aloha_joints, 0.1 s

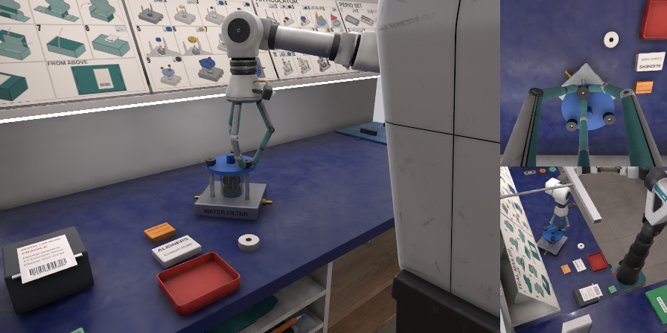R joints 72 41 -66 86 -105 101 161, 565 -180 140, 0 0 -100, 51 86 0, 24, tips 0 -19 200, 15 9 200, -16 10 200. Torso joints 452. Base. Camera -56 272 408, 75 -56 -35, -60 -80 -2
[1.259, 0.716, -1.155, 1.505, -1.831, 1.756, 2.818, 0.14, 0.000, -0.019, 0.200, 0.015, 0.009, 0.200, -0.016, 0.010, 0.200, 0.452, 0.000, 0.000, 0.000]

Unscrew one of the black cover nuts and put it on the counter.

[1.259, 0.715, -1.155, 1.505, -1.831, 1.756, 2.819, 0.04, 0.000, -0.006, 0.196, 0.003, 0.002, 0.195, -0.002, 0.002, 0.195, 0.452, 0.000, 0.000, 0.000]
